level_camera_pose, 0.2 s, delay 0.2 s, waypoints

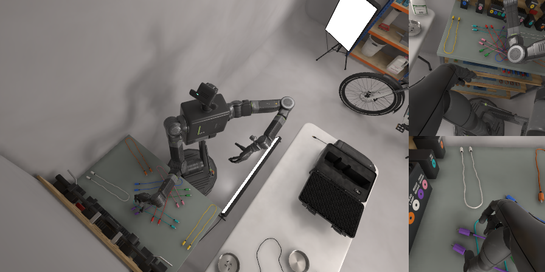R -225 1661 358, -35 84 -42, -57 16 81, 36, tips 16 11 116, 16 79 111, 6 44 75, -10 40 66, -21 39 59. L 387 1463 694, -61 66 43, 34 -27 90, 96, tips 15 12 123, 21 -106 124, 4 -106 125, -13 -107 122, -28 -104 102. Base. Camera 1720, 11 87 48, 99 -13 0
R444915340465584458443516581036t500500500i500500500m500500500r500500500l500500500 L597866423439566543534473590096t500500500i500500500m500500500r500500500l500500500 B500500500

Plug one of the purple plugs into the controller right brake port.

R444915340465584458443516581024t501510490i501490496
